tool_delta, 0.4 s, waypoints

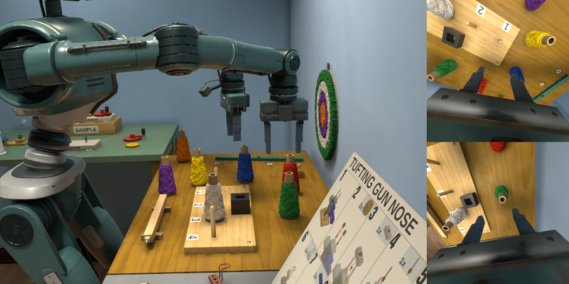R 157 305 1063, -1 100 0, 100 1 -3, 62. L 44 310 1247, 0 100 0, -22 0 98, 58. Base. Camera 494, -1 26 97, 100 5 0

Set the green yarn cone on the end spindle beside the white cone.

R517521538499500525500 L500500500 B500500500
